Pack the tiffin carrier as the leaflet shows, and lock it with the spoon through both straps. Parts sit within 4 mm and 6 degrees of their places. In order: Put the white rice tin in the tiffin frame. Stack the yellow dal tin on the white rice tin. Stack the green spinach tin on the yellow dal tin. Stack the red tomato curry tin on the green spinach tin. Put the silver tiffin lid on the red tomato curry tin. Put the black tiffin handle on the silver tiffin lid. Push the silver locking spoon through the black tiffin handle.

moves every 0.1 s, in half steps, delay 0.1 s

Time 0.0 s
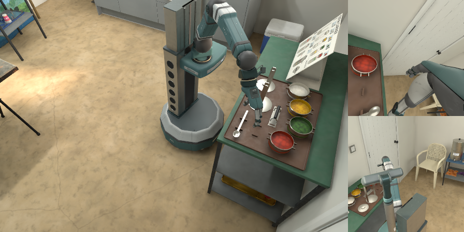C552 R571704408499600500525500403096t515488623i521606624m504606625e539643520

hold
R500496500
R500486500e500484500
R500470500e500468500
R500458500e500458500
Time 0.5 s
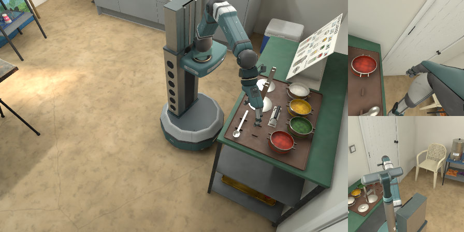C552 R571700408499600500525500403096t515488623i521606624m504606625e539640520

R500450500e500458500
R500450500e500458500
R500454500e500458500
R500458500e500458500
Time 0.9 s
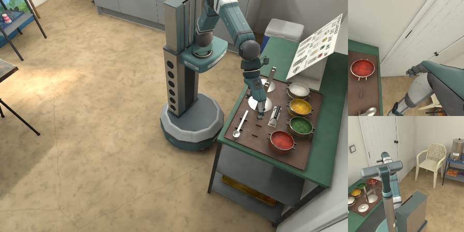C552 R571689408499600500525500403096t515488623i521606624m504606625e539630520

R500458500e500458500
R500458500e500458500
R500460500e500458500
R500460500e500458500
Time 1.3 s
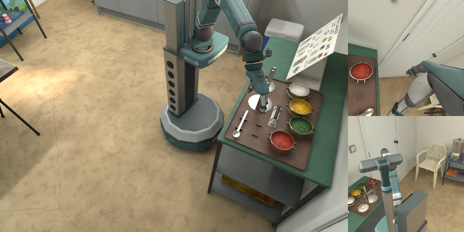C552 R571679408499600500525500403096t515488623i521606624m504606625e539621520

R500462500e500458500
R500470500e500460500
R500484500e500474500
hold
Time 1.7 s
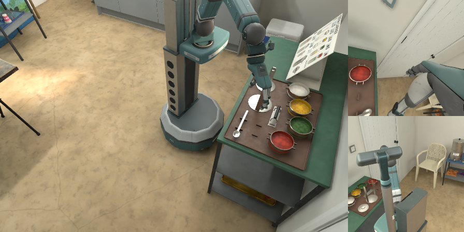C552 R571674408499600500525500403096t515488623i521606624m504606625e539613520

hold
hold
hold
hold
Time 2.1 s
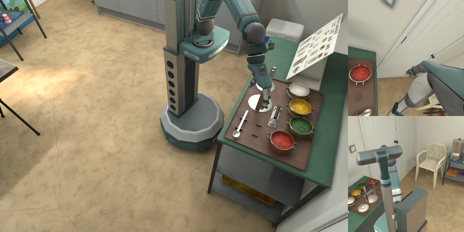C552 R571674408499600500525500403096t515488623i521606624m504606625e539613520

B500500498
B500500492
B500500484
B500500476
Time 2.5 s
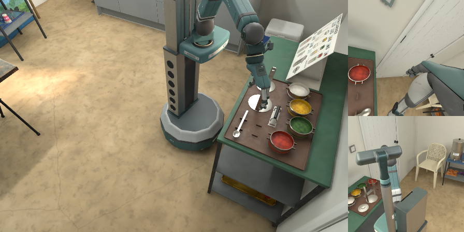C552 R566674406499600500522500402096t515488623i521606624m504606625e538613520

R498500499 B500500468
B500500460
R497500500 B500500454
B500500448
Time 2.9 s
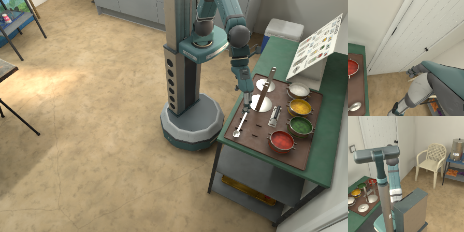C552 R545674401499600500510500400096t515488623i521606624m504606625e532613518

B500500442
B500500437
R498500499 B500500432
B500500427
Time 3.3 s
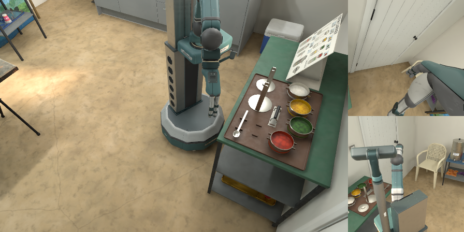C552 R516674399499600500492500400096t515488623i521606624m504606625e522613516

B500500424
B500500421
B500500419
B500500418
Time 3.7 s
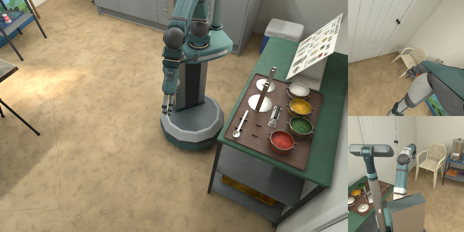C552 R476674405499600500469500405096t515488623i521606624m504606625e510613516

B500500418
B500500418
R499498502 B500500418
B500500420
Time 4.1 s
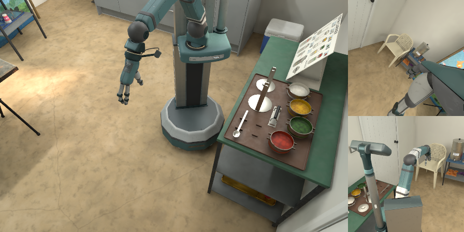C552 R436674421499600501446500416096t515488623i521606624m504606625e497613520

B500500424
R500500500 B500500427
B500500431
B500500435
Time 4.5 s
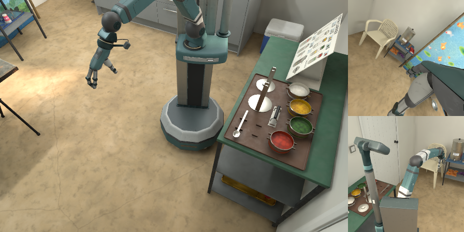C552 R405674443499600501429500430096t515488623i521606624m504606625e487613526

R500500500 B500500441
B500500446
B500500452
R500500500 B500500459
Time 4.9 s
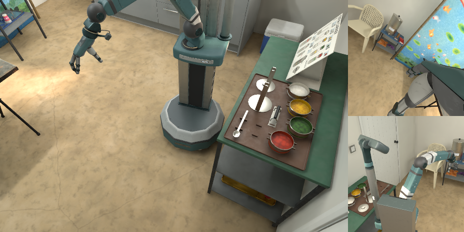C552 R386674464500600501418500443096t515488623i521606624m504606625e481613532

B500500467
B500500475
R503500500 B500500482
B500500490
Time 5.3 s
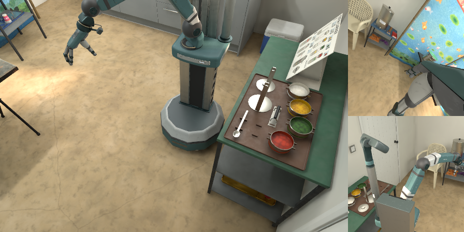C552 R378674475500600501413500450096t515488623i521606624m504606625e478613535

R501498498 B502500496
B508500500
R498502499 B518500501
B530500500
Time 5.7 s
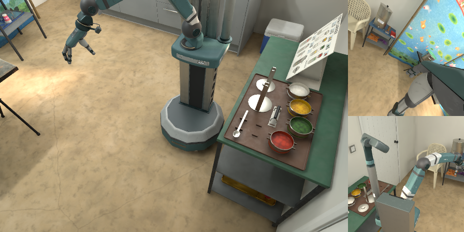C552 R375674471500600501413500450096t515488623i521606624m504606625e476613532

B540500500
B548500500
B555500500
B561500499
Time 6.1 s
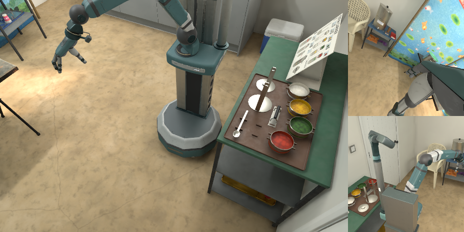C552 R366674451500600501413500451096t515488623i521606624m504606625e467613514

B565500499
B566500499
B565500499
B563500499
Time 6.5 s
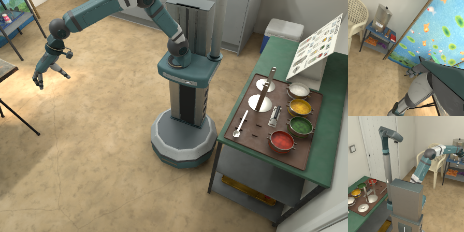C552 R354674428500600501413500451096t515488623i521606624m504606625e455613488

B560500500
B553500500
B546500500
B537500500
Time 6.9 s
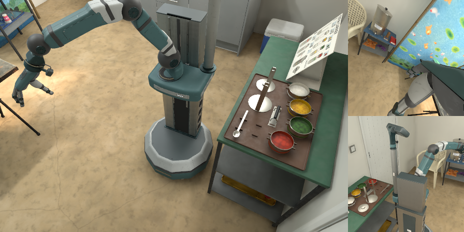C552 R344674407500600501413500451096t515488623i521606624m504606625e444613466

B527500500
B517500499
B507500500
B500500505
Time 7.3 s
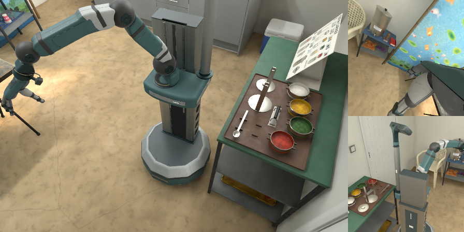C552 R340674399500600501413500451096t515488623i521606624m504606625e441613459

B499500515
B500500525
R501500496 B500500534
R501500498 B500500542
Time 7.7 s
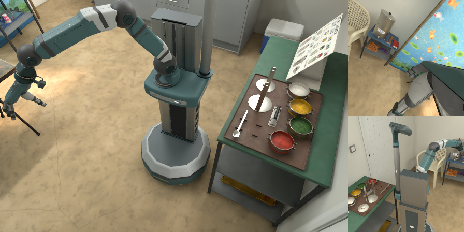C552 R347674390500600501416500445096t515488623i521606624m504606625e443613456

B500500550
B500500557
R501500498 B500500564
B500500569
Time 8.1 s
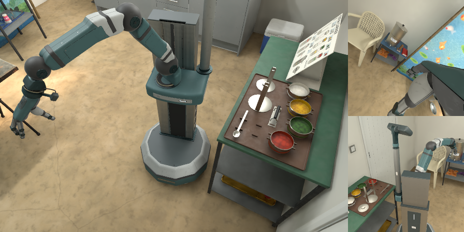C552 R366674369500600501427500432096t515488623i521606624m504606625e450613450

B500500573
R501500498 B500500576
B500500579
B500500580
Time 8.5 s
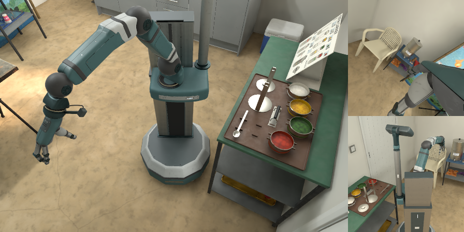C552 R402674342499600501447500415096t515488623i521606624m504606625e460613444

B500500580
B500500579
B500500577
B500500573
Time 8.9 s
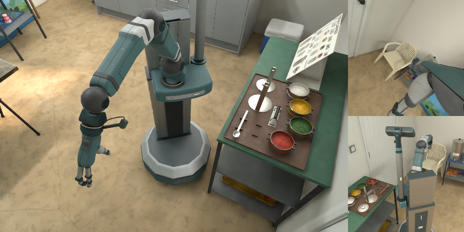C552 R435674329499600500467500406096t515488623i521606624m504606625e472613440

B500500568
B500500562
R500500500 B500500556
B500500549
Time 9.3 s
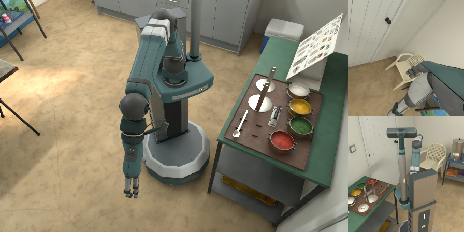C552 R467674323499600500485500401096t515488623i521606624m504606625e482613439

R499500502 B500500541
B500500532
R498500499 B500500523
B500500513
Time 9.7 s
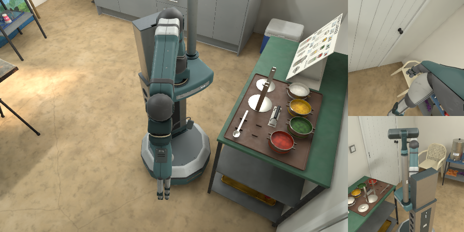C552 R485674323499600500496500400096t515488623i521606624m504606625e487613440

R498500499
hold
hold
hold
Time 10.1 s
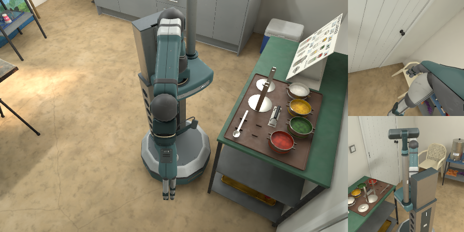C552 R486674323499600500496500400096t515488623i521606624m504606625e488613440

R511500512t500508501i500493501m500492500
R524500525500500497500t500512501i500488501m500488500
R543498540499498494500t500513501i500486501m500488500
R560498554499498494500t500512500i500489500m500488500
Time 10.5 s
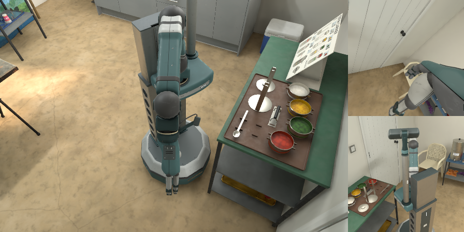C552 R492674329502600500497500400077t515501624i521592626m504594625e489611445

R571500565501498493500t500512500i500489500m500488500
R579500571502496491500t500512500i500489500m500488500
R582500574503496490500t500512500i500489500m500488500
R584500574502496488500t500511500i500488500m500488500
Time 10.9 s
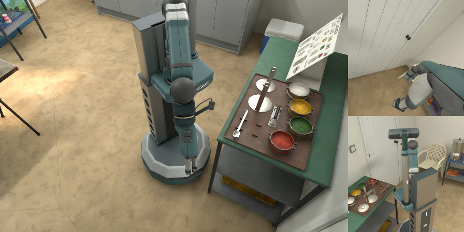C552 R507674343507600500499500400053t515513625i521580626m504581625e492606458

R584500574502496488500t500510500i500488500m500488500
R584500574503496487500t500509500m500489500
R584498574504496488500t500508500i500494500m500495500
R584498574504496488500t500503500i500496500m500496500
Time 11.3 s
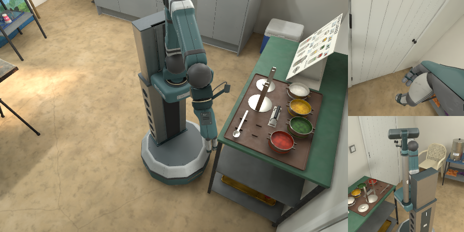C552 R527674361517599502503502400027t515525625i521568626m504568625e491604471

R584500574506496487500i500499500m500499500
R584500574506496487500t500505499i500495499m500496499
R586500575506496487500t500501500i500499500m500499500
R586500575507496485500t500506499i500496499m500498499
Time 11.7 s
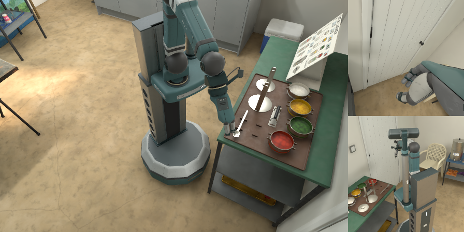C552 R542674375525597506506505400022t515528624i521564625m504565625e489604480

R586502575510496485500t500500501i500502500m500501500
R586506575511498486500
R587508573514500486500t500498500
R586510575517502485500
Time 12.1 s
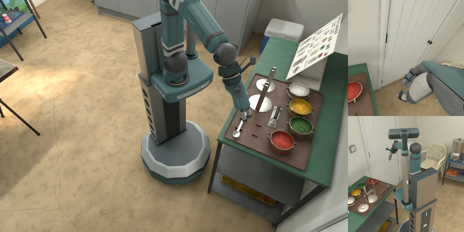C552 R560675391535592514508512401023t515528625i521566625m504566625e486604483

R586514575521506486500
R586518575524508489500
R586524572526512490500
R584526574528514491500
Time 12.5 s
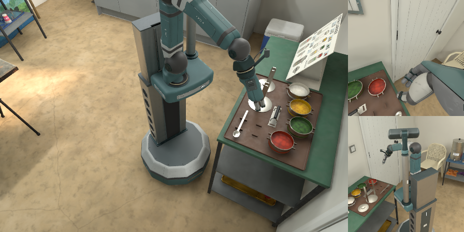C552 R579680409545584528503530405023t515528624i521566625m504566625e488604480

R583528575529518493500
R584532574531522497500
R583534572531522500500
R583534572529524503500
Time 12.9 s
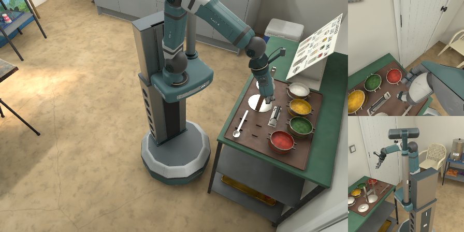C552 R594685423551577537491548413023t515528624i521566625m504566625e496604474

R580534576527526504500
R580534576526526506500
R580532576522526508500
R580532576521526509500
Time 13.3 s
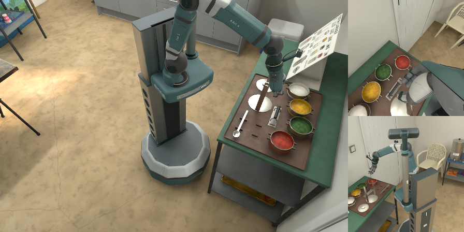C552 R612693439556572541472563427023t515528624i521566625m504566625e510607470

R580532576518526512500
R579532574516526513500
R579532574513528513500
R578532576511528514500
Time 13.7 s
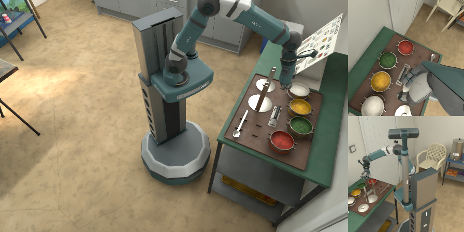C552 R631701457556573538450567445023t515528624i521566625m504566625e529613470

R576532575509528515500
R574532570506528515500
R568526563504524514500
R557522554502520510500
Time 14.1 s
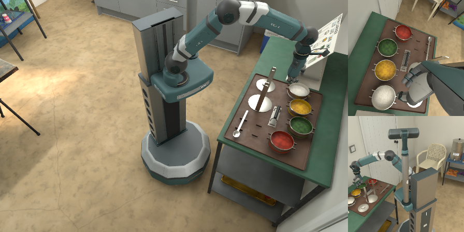C552 R645707470554578531434563458023t515528624i521566625m504566625e548626475

R539516537501514506500
R524510522500508503500
R511504512500504503500
hold
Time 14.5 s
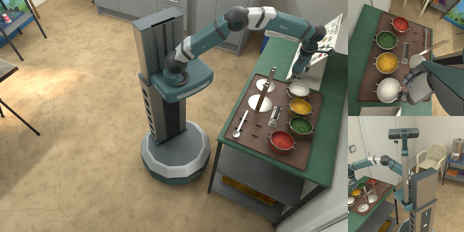C552 R651709476553580527428560464023t515528624i521566625m504566625e555634477

hold
hold
R501498498
R501502498
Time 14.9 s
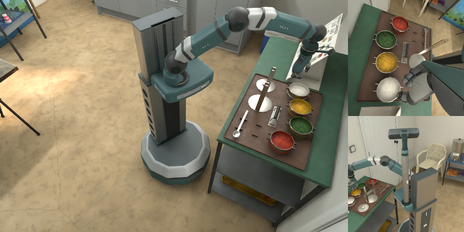C552 R652709476553580527428560464023t515528624i521566625m504566625e555634477

R500512500
R499526502
R497544503
R497560503
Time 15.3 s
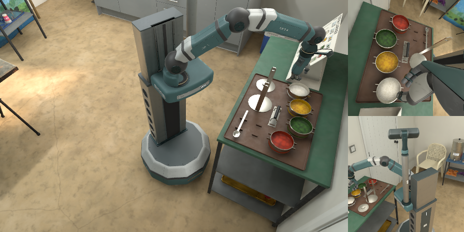C552 R651717476553580527428560464023t515528624i521566625m504566625e556635477

R497574503
R497582503
R497576503
R499562502
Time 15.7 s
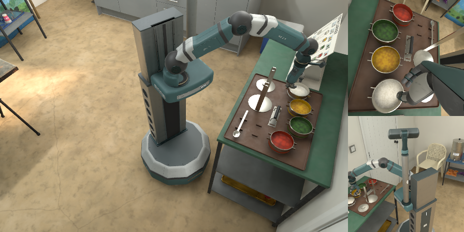C552 R651732477553580527428560464023t515528624i521566625m504566625e559640477

R499544502
R497528500
R498514499
hold
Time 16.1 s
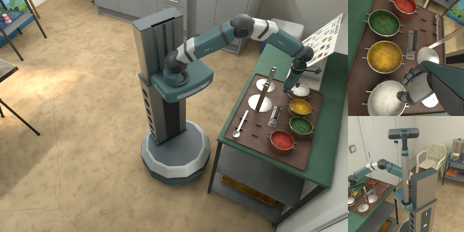C552 R651739477553580527428560464023t515528624i521566625m504566625e561642478

R500500500
hold
hold
hold
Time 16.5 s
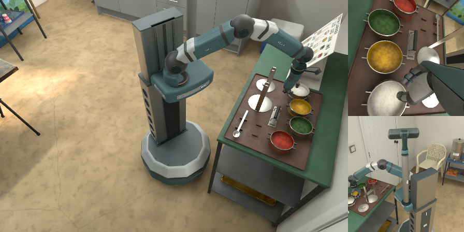C552 R651739477553580527428560464023t515528624i521566625m504566625e561642478

R500512500t500502500i500499500
R500526500t500506499i500496499m500499500
R500532500t500502500i500499500m500500501
R498532499t500505499i500497499m500498500
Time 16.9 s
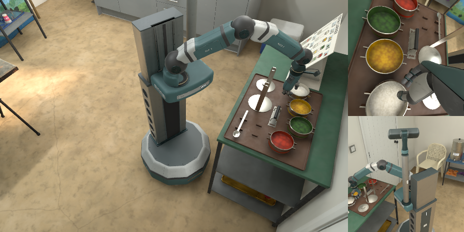C552 R651745477553580527428560464019t515531624i521564625m504566625e563644478

R498526499t500502501i500497501m500495500
R500518500
R500510500t500502501i500497501m500495500
Rt500504500i500494500m500495500
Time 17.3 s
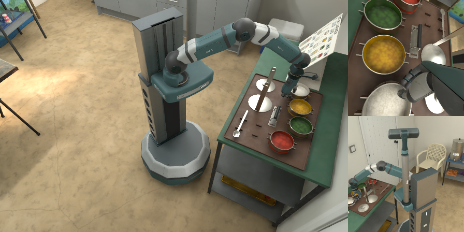C552 R651748477553580527428560464012t515533625i521561626m504561625e564646477

Rt500505500i500494500m500495500
Rt500505500i500499500m500495500
Rt500501500i500500499m500495500
Rt500502499i500496499m500499500
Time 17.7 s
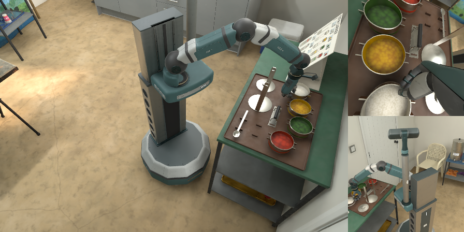C552 R651748477553580527428560464006t515536625i521558626m504556626e564646477

Rt500508497i500492498m500498498
Rt501514495i499490497m500497497
Rt501517494i499490496m500496497
hold
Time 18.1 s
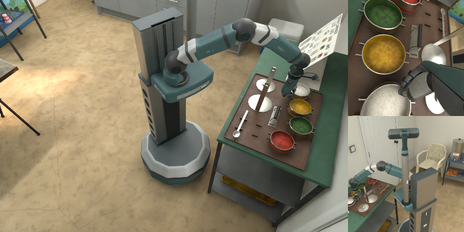C552 R651748477553580527428560464003t515538624i521555625m504555625e564647477

R500498500t501515495
R500492500t502514495m501495498
R500480500500500497500
R498466499500498497500
